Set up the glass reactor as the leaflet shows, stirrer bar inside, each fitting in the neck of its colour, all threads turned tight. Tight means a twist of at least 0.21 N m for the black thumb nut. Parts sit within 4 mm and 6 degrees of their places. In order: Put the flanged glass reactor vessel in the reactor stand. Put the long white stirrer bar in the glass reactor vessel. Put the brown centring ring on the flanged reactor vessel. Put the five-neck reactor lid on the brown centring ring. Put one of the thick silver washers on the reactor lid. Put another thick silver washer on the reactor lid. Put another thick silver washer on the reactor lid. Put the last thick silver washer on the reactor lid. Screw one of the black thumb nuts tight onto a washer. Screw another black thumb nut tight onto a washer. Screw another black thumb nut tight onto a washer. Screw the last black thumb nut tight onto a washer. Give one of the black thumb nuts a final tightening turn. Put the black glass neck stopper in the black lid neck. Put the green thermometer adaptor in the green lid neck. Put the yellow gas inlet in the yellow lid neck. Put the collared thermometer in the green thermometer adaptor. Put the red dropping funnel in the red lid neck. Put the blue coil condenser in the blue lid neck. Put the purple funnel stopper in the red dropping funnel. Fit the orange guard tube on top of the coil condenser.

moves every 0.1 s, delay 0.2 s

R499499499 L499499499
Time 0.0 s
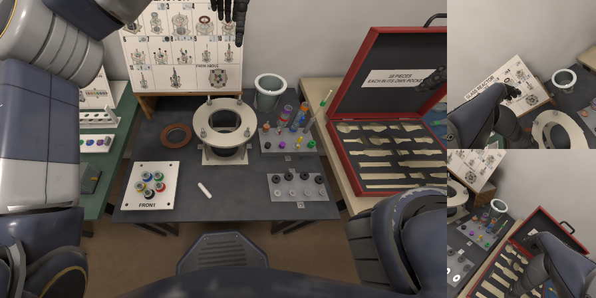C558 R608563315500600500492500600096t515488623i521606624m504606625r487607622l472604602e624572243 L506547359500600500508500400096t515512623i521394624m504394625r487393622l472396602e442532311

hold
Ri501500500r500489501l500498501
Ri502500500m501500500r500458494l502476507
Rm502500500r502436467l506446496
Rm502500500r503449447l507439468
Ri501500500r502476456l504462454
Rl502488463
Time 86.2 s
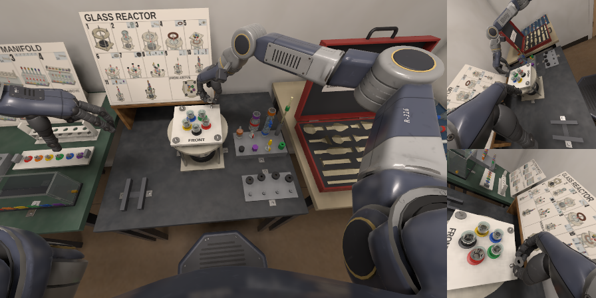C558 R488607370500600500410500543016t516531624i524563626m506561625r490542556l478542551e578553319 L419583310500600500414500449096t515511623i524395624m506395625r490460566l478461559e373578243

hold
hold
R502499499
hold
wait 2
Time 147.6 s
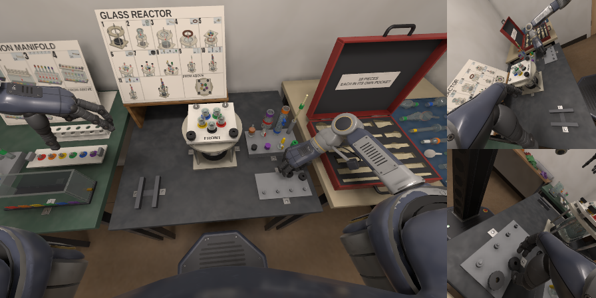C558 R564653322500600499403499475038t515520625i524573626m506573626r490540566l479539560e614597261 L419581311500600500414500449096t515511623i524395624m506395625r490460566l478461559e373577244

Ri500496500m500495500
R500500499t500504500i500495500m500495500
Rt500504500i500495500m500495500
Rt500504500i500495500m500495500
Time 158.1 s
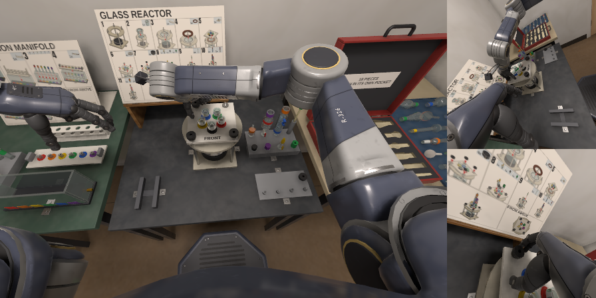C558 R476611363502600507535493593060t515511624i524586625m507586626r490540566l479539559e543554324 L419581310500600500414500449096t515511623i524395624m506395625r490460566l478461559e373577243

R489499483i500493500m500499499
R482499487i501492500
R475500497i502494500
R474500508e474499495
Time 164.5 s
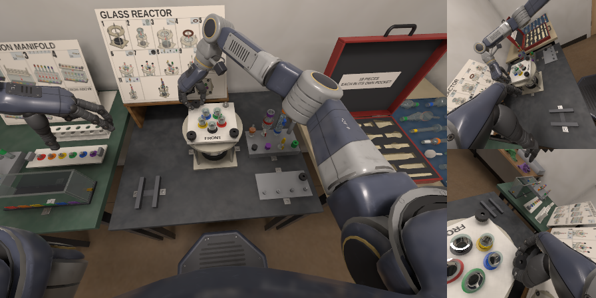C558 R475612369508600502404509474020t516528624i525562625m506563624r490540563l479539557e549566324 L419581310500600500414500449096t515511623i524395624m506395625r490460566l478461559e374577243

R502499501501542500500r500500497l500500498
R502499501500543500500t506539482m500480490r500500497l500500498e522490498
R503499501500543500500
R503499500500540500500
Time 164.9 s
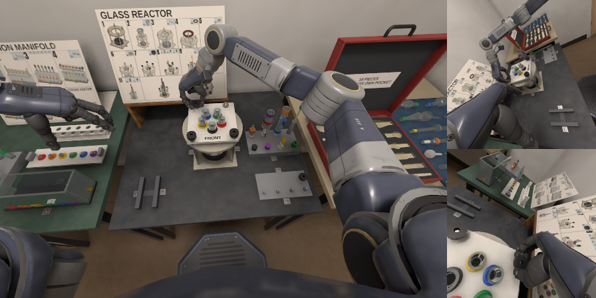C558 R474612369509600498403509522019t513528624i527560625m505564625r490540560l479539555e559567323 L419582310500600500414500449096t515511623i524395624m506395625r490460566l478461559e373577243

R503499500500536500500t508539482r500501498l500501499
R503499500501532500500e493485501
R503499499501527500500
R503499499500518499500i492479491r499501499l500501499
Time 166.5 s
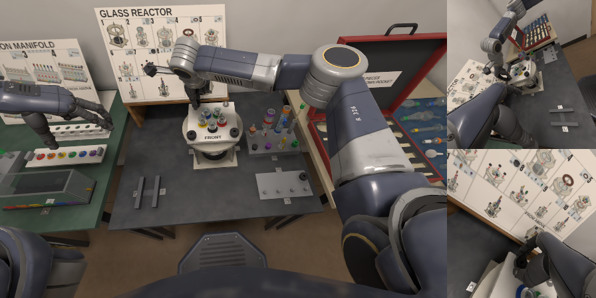C558 R475611369499600491505509599020t515528624i521562626m507564625r490543556l478542551e550554324 L419581310500600500414501449096t515511623i524395624m506395625r490460566l478461559e374576243

hold
R504498498500517500500e485495499
R504498498500534500500
R503498498500539499500
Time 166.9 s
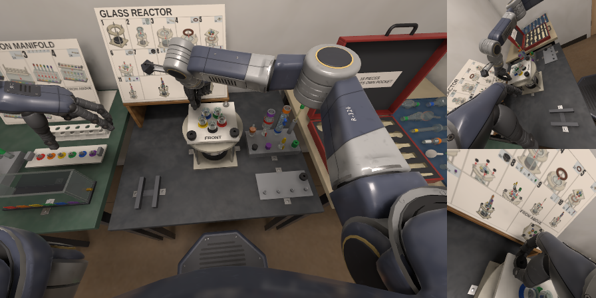C558 R475611369499600491512509599020t514528624i521562626m508564625r490543556l478542551e548554324 L419581310500600500414500449096t515511623i524395624m506395625r490460566l478461559e374576243

R503498497500537499500
R504498497500523499500
R505498496500509499500t513537482i498478490m497478489
Rt515538482
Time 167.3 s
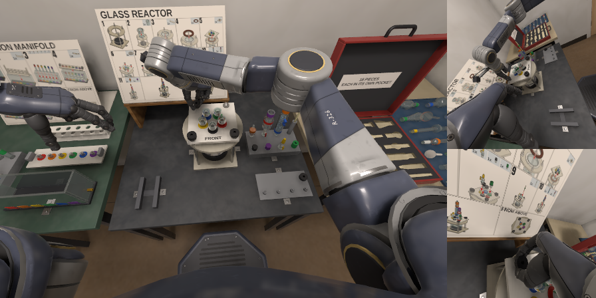C558 R474612370494600493560509580019t509529623i522561625m508565625r490543556l478542551e535555322 L419582310500600500414500449096t515511623i524395624m506395625r490460566l478461559e374577243

hold
Rt509530489i501483493m498485493
Rt503511497i502494498m500495498
Rt500499500i500501500m501501500
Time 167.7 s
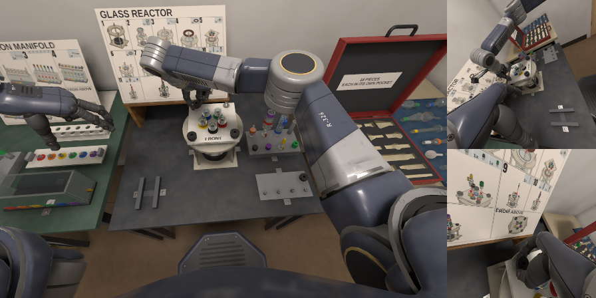C558 R474612369494600494565508576019t507528623i519560625m507564625r490543556l478542551e533556321 L419582310500600500414500449096t515511623i524395624m506395625r490460566l478461559e374577242

R505497496499501500500t500498500i498502500m501502500
Rt499497500i498503500m500502500
Rt499497500i498503500m500503500
Rt503492500i500510499m499507500r500498504l500499504
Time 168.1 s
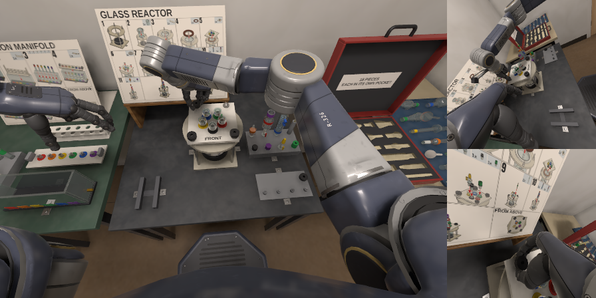C558 R475612369494600494565509575026t508525623i520565626m508567625r490543556l478542551e533556321 L419582310500600500414500449096t515511623i524395624m506395625r490460566l478461559e374577243

R500500498t506493501i502509500r500499504l500499503
Rt506496501i502507500m499504500r500498507l501498506
Rt504500501l500499503
Rt502501500i502501500m499500500r500500504l500500503
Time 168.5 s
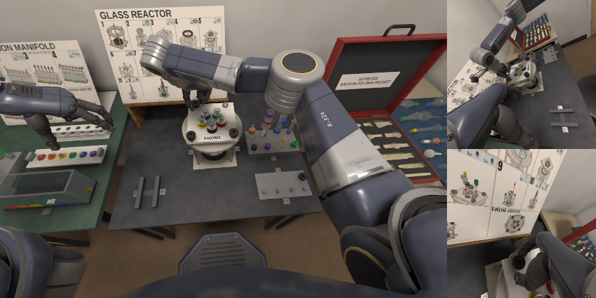C558 R475612369494600493566509575040t511518624i521573625m507574626r490541559l478541554e533556322 L419582310500600500414500449096t515511623i524395624m506395625r490460566l478461559e373577243

Rt502501500i502500500r500500502l500500502
R501498499r500500502
R501492499
R502485499t500501500i500499500m500499500r500500502l501499502e500489499
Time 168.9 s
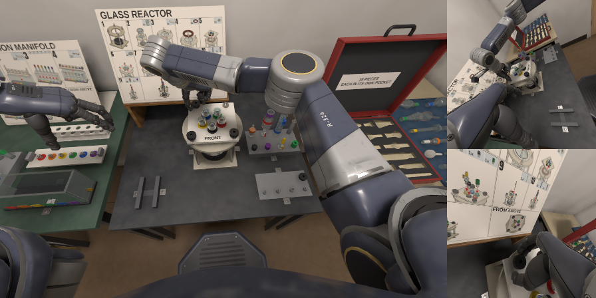C558 R475612369494600493566509575040t514519624i523574626m506575626r490541564l478540558e533556322 L419582310500600500414500449096t515511623i524395624m506395625r490460566l478461559e373577243

R506479499500498500500t500501500l501500501
R513478498501495500500l501500501
R527483495501491500500
R541490492500488500500
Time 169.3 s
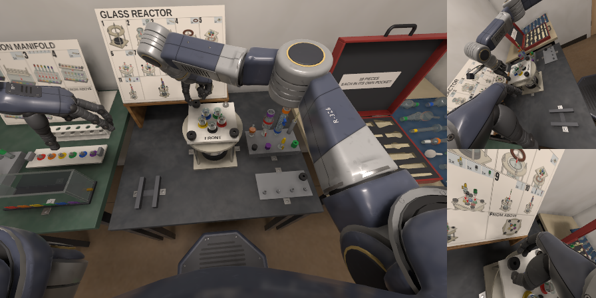C558 R477604369495600494563508577039t515520624i523574626m506574625r490541566l479539559e537550322 L419581310500600500414501449096t515511623i524395624m506395625r490460566l478461559e374577243

R551498488500484500500e564496501
R558505484501480499500e574496493
R559510480501477499500e575501485
R557513478500476500500e574506476
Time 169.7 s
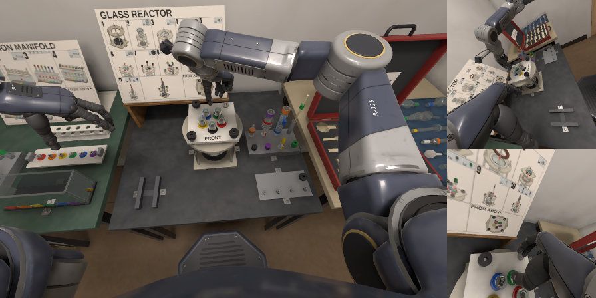C558 R499603364497600494542506590039t515520624i523573626m506574625r490541566l479539560e565548322 L419582310500600500414500449096t515511623i524395624m506395625r490460566l478461559e373577243

R556516477500475500500e573508466
R556518475501474500500e571510455
R555519473501473500500e566512445
R553520472501473500500e560516436
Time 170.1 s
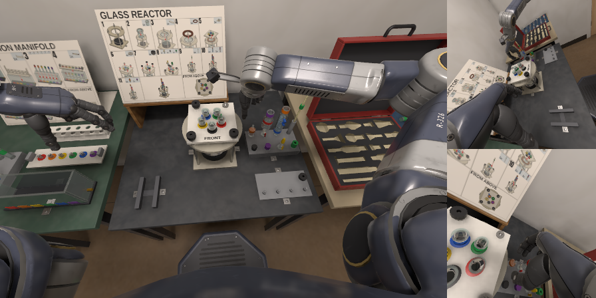C558 R523610354500600495505505600039t515520624i523573626m506574625r490541566l479539560e598551307 L419581310500600500414501449096t515511623i524395624m506395625r490460566l478461559e373577243

R551522471501473501500e550513429
R550523470501474501500
R546523471501476501500
R541522473501478500500e516497441
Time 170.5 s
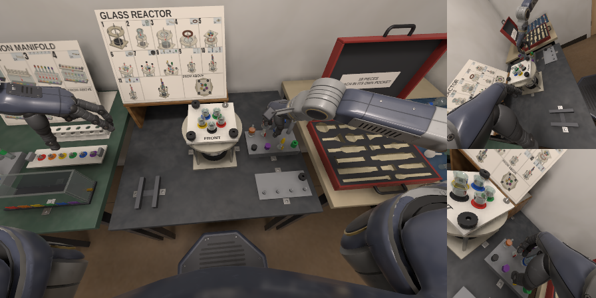C558 R546620342501600497464503593039t515520624i523573626m506574625r490541566l479539560e621557276 L419582311500600500414500449096t515511623i524395624m506395625r490460566l478461559e373577243

R538523473501479500500e509496449
R538525472500480500500e505511452
R536527472501481500500e501518457
R531528473501483501500e498522463
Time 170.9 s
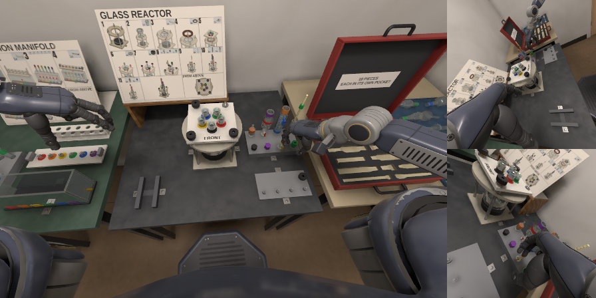C558 R562629331501600499439502579039t515520624i523573626m506574625r490541566l479539560e625557257 L419582311500600500414500449096t515511623i524395624m506395625r490460566l478461559e373577244

R525527476500486501500e496523472
R517525482500489500500
R511520488500492499500
R506513494500495500500
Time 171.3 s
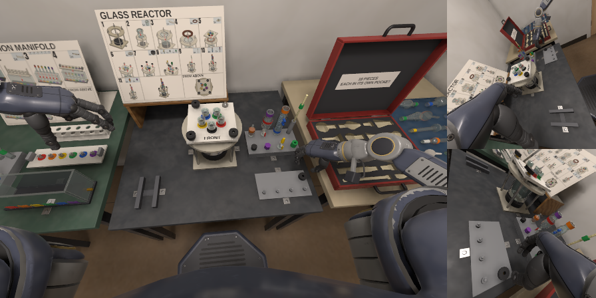C558 R575643320500600500422500562039t515520624i523573626m506574625r490541566l479539560e624568238 L419581311500600500414500449096t515511623i524395624m506395625r490460566l478461559e373577244

R502508497
R501504499500499499500
hold
hold
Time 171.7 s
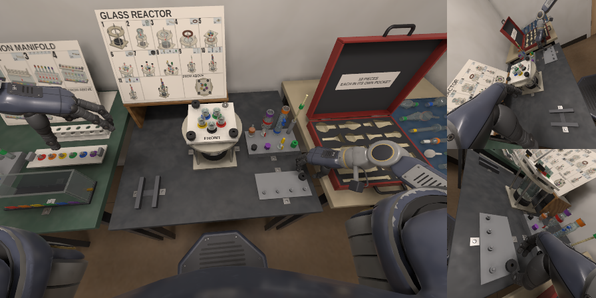C558 R576647318500600500419500558039t515520624i523573626m506574625r490541566l479539560e623572237 L419581311500600500414500449096t515511623i524395624m506395625r490460566l478461559e373577244

hold
hold
R499500499
hold
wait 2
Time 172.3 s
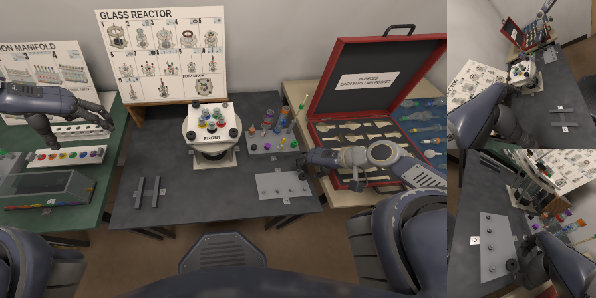C558 R576647318501600500419501558039t515520624i523573626m506574625r490541566l479539560e623572237 L419581311500600500414500449096t515511623i524395624m506395625r490460566l478461559e373577244

R499510500
R499520501501500501500i500499500
R499521501t500505499i500497499m500497499r500500499e498512504
R500518499t500503500i500496500m500496500e498509505
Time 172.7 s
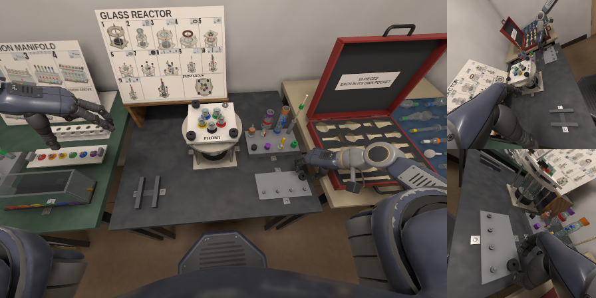C558 R576652319500600500419500558039t515520624i523573626m506574625r490541566l479539560e623575238 L419581311500600500414500449096t515511623i524395624m506395625r490460566l478461559e373577244

R501511499t500504500i500495500m500495500
Rt500503500m500496500
Rt500504500i500495500m500495500
Rt500504500i500495500m500495500
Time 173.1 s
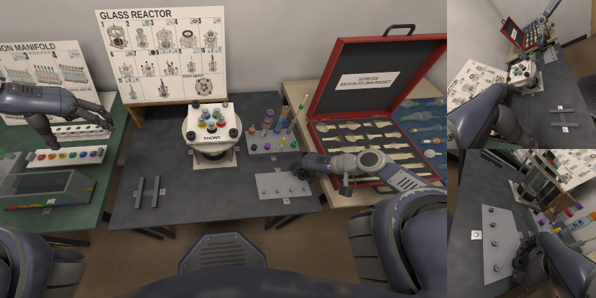C558 R576657319500600500419499558029t515524624i523568625m506568625r490541566l479539559e622578238 L419581311500600500414500449096t515511623i524395624m506395625r490460566l478461559e373577244

Ri500495500m500495500
Rt500501500i500499500m500499500
Rt501506499i500498499m500498499l500500499
Rt501512497i499495498m500496498r500500497l500500497
Rt501515496i499493498m500494497
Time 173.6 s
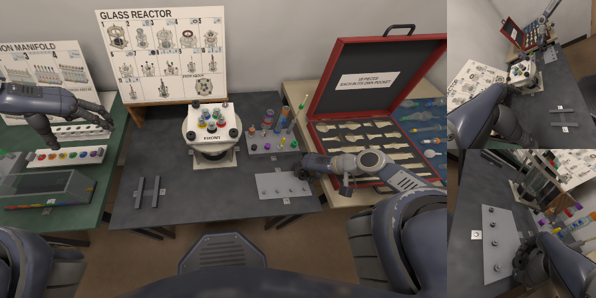C558 R576657319500600500419499558025t515525625i524565626m506565626r490541566l479539559e622578238 L419582311500600500414500449096t515511623i524395624m506395625r490460566l478461559e373577244

R499498499500499500500r500500497
R499491499i499492498m499493498r500500497l501501498
R498483501500499500500l501501498
R492472505500496500500t501514497r500500497l501501498
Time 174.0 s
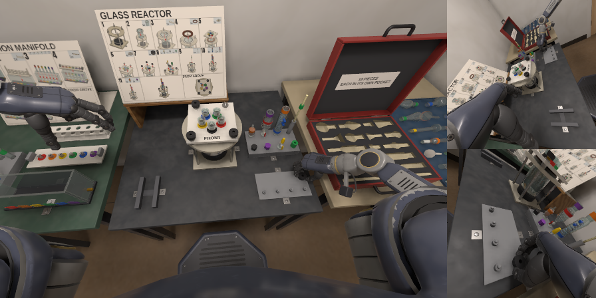C558 R576657319500600500418500558022t515527624i524565625m507565625r490541563l479539557e622578238 L419582311500600500414500449096t515511623i524395624m506395625r490460566l478461559e373577244

R483463511500492500500r500500497l500500498e506482521
R473459518500489500500e506479536
R466458524500487500500t501514496r500501497l500500498e504480545
R462460526500485500500e499485552
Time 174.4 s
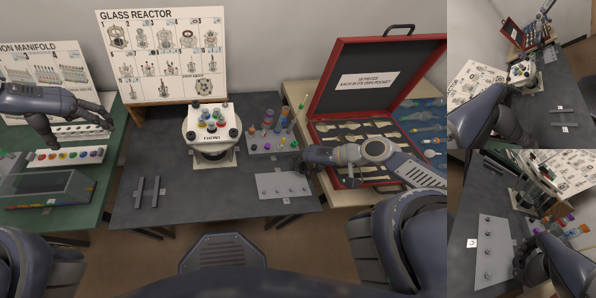C558 R571643323500600500414500550022t515527624i524564625m506564625r490541559l479540554e625569247 L419581311500600500414500449096t515511623i524395624m506395625r490460566l478461559e373577244

R460463527500484500500e493488557
R458465528500484500500r499501499l500501499e488489558
R458466529500483500500e481489560
R457468530500482500500e475489559 Le500500500
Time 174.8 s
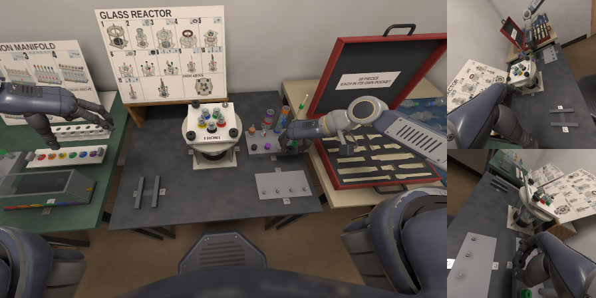C558 R556627333500600500405500532022t515527624i524564625m506564625r490541557l479540552e624564265 L419581311500600500414500449096t515511623i524395624m506395625r490460566l478461559e373577244

R456470530500482501500e469489558
R455471530501483501500
R455473531501483500500
R454476531500484500500e449491548
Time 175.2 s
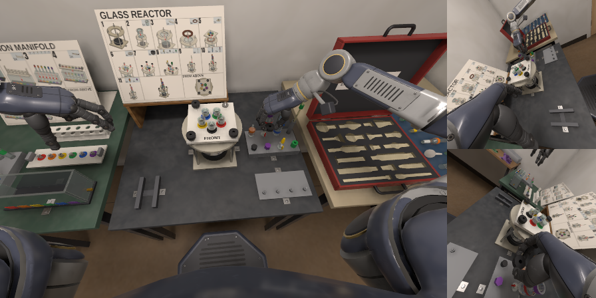C558 R536613347500600500400500505022t515527624i524564625m506564625r490542556l478541551e613559291 L419581311500600500414500449096t515511623i524395624m506395625r490460566l478461559e373577243

R454479531500485500500e444490542
R458485529501488500500e444494535
R463492525501490500500
R472501519501493500500
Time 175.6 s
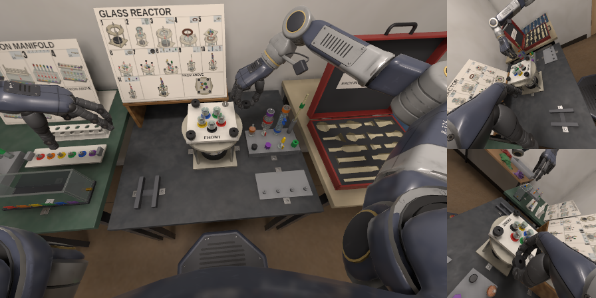C558 R513600363500600500403500477022t515527624i524564625m506564625r490542556l478541551e585553316 L419580310500600500414500449096t515511623i524395624m506395625r490460566l478461559e373576243

R480508514501495500500
R490510508500497500500
R497508502
R501504499501500500500
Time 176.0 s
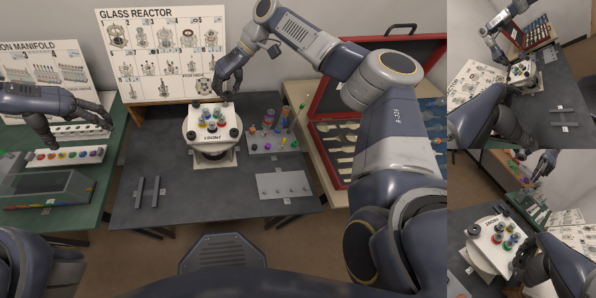C558 R501602371500600500406500467022t515527624i524564625m506564625r490542556l478541551e569556322 L419581310500600500414500449096t515511623i524395624m506395625r490460566l478461559e373576243

hold
R502500499
hold
hold
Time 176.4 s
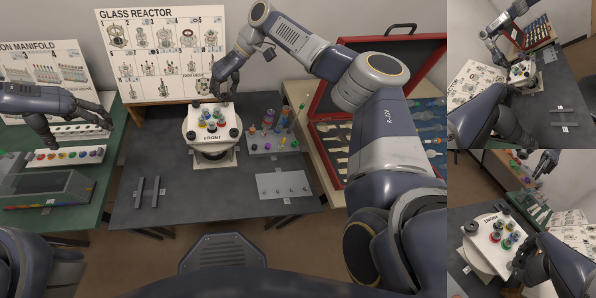C558 R501604371500600500406500467022t515527624i524564625m506564625r490542556l478541551e569557322 L419581310500600500414500449096t515511623i524395624m506395625r490460566l478461559e373576243

hold
hold
hold
R502499498
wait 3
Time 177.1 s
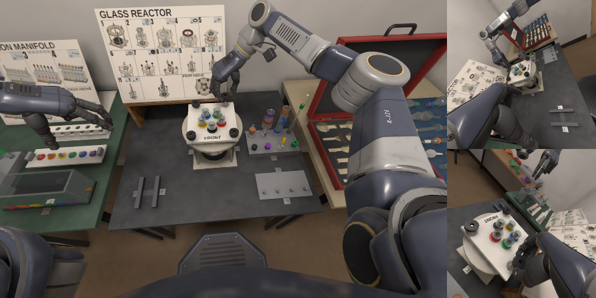C558 R501604371500600500406500467022t515527624i524564625m506564625r490542556l478541551e570557322 L419581310500600500414500449096t515511623i524395624m506395625r490460566l478461559e373576243

R501502499
R501504499
R502504499
R502504499
R501506498
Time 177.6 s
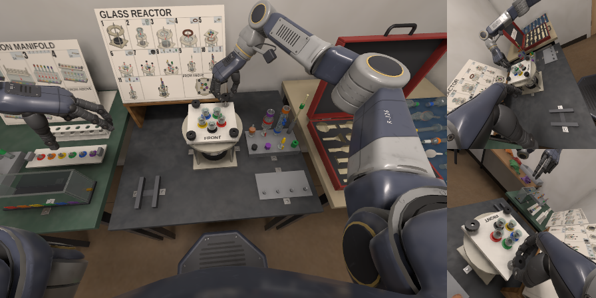C558 R501605371500600500406500467022t515527624i524564625m506564625r490542556l478541551e570557322 L419581310500600500414500449096t515511623i524395624m506395625r490460566l478461559e373576243

R501507498
R501507499
R501507499500503500500e501502500
R501504499500519500500e520498494
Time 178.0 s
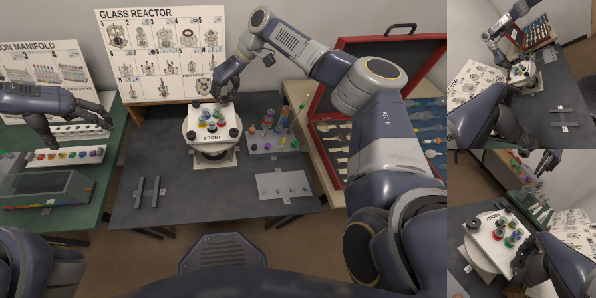C558 R502608371500600500406500467022t515527624i524564625m506564625r490542556l478541551e570559322 L419581310500600500414500449096t515511623i524395624m506395625r490460566l478461559e373576243

R501501499500533500500e534494489
R502501498500524501500
R502501499500509501500
R501501499
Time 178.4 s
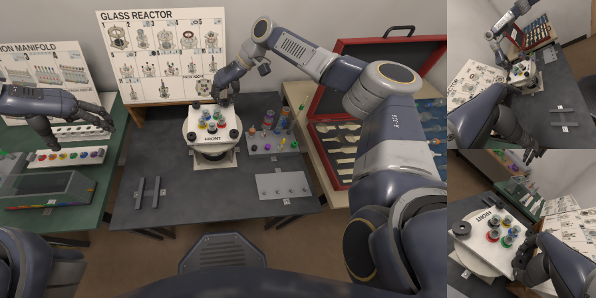C558 R501610371500600500400500493022t514527624i524564625m506564625r490542556l478541551e578559319 L419582310500600500414500449096t515511623i524395624m506395625r490460566l478461559e373577243

hold
Rt502511498i499495499m501495498r500501499
R503501499t501504499i500498499m500498499r500501500
R504501499500500501500t500499500i500501500m500501500r500499500
R506502499500500502500t500498500i500502500m499502500r500499500
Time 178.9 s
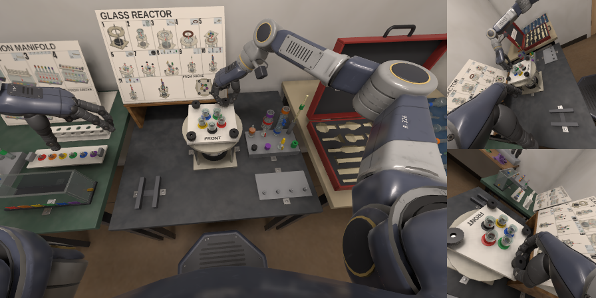C558 R501610371499600500400499500022t514527624i524564625m506565625r490542556l478541551e580558318 L419582311500600500414500449096t515511623i524395624m506395625r490460566l478461559e373577243

R508502499500500503500t500496500i500503500m500503500
R509502500500500503500t500495500i500503500m500503500
R509501500500500502500t501488500i499512499m500511499r500499502l500499501
R509502500500500502500t501488500i499516499m500515499r500499506l500498505
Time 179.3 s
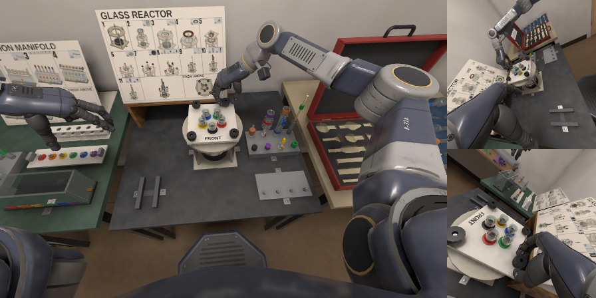C558 R503610371496600500400496500028t513525624i524568626m506569626r490541556l478541551e583560317 L419582310500600500414501449096t515511623i524395624m506395625r490460566l478461559e374577243

R507502500i499515498m501514498r500499505l500499504
R504500504i499508499m501507499
R504499508i500499500m500499500r500500502l501500502
R506499511i500496501m500496501r500500502
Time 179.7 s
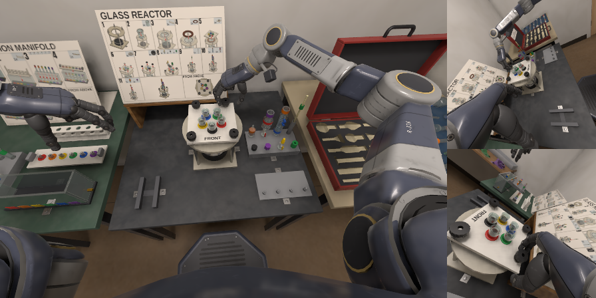C558 R505611372493600500400493500056t514513624i523585625m506584625r490540561l478540555e584562316 L419582310500600500414500449096t515511623i524395624m506395625r490460566l478461559e373577243

R511499512i501495501r500500502l500500502
R516499508i500494501r500500502l500500502e500498500
R519500503t501500500i500492500m500499500r500500502e505498498
R521500495i500490500r500500502e512501494
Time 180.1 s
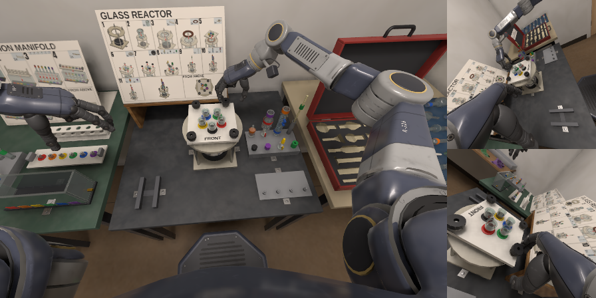C558 R508611376493600500400493500059t514512624i524588625m506583625r490540563l479540557e582563317 L419582310500600500414500449096t515511623i524395624m506395625r490460566l478461559e374577243

R519500485500499500500i501488500l501500501e518502490
R511500475r500500501e520500489
R502499471e519501488
R493500475i500503500e511501492
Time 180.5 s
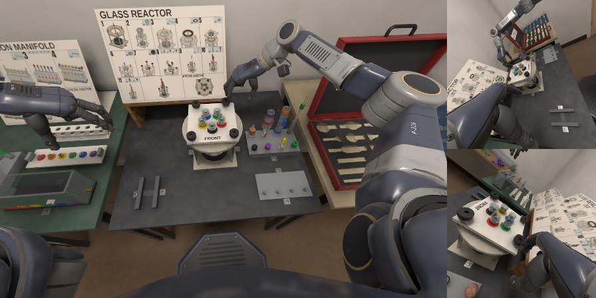C558 R516611374493600500400493500054t515512624i523578625m506582625r490540566l479540559e590562312 L419582310500600500414500449096t515511623i524395624m506395625r490460566l478461559e373577243

R484501480i500505500e501500499
R481503490m502507501e493498505
R479503499m501510502
R482502509m500511502
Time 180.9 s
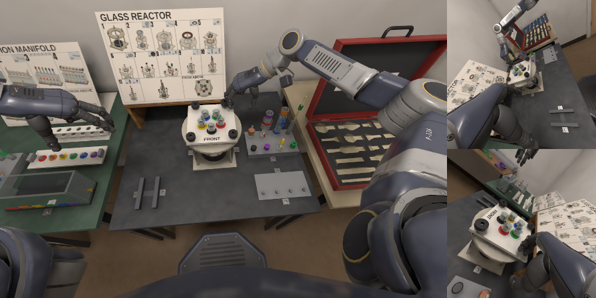C558 R513611366492600501400492500051t515512624i524581625m506575624r490540566l479540559e592562312 L419582311500600500414500449096t515511623i524395624m506395625r490460566l478461559e373578244

R486501515m499510501
R493500520
R500500521m498501500
R506499517m499497500
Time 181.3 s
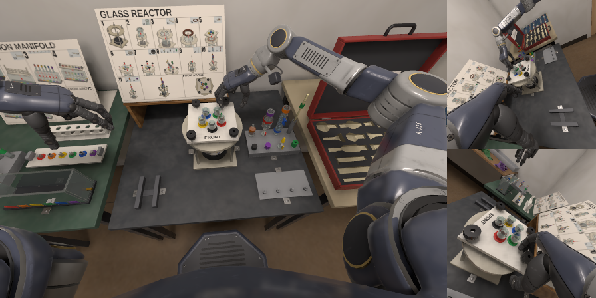C558 R507610368493600500400493499058t515512624i524582625m508587626r490540566l479540559e588561315 L419581311500600500414500449096t515511623i524395624m506395625r490460566l478461559e373576244

R511499514m500495500
R516500509i499495500e500498499
R520500503i499493500
R521500494i500491501
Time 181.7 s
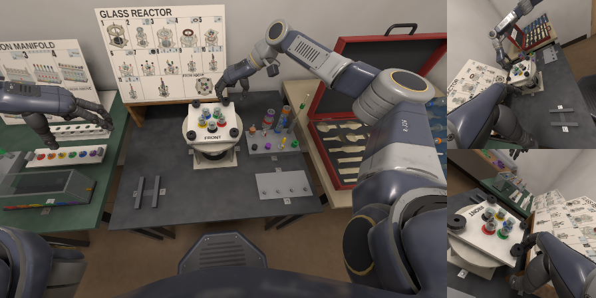C558 R508610376493600500400493500060t515512624i524588625m506585626r490540566l479540559e582562317 L419581310500600500414500449096t515511623i524395624m506395625r490460566l478461559e373576243

R519500485i501490501
R511499476i502494500
R502499471i501499500e518499490
R493500475i500503500e511498493
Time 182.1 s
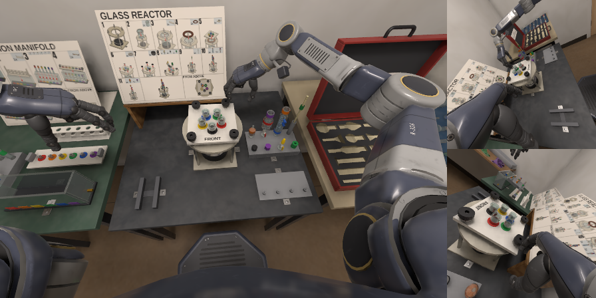C558 R516612374493600500400493500055t515512624i523579626m507583626r490540566l479540559e590563313 L419582310500600500414500449096t515511623i524395624m506395625r490460566l478461559e373577242

R484501480e501500499
R479502489m502509501e492501505
R479503498m501510501e487499509
R481503508m500512502
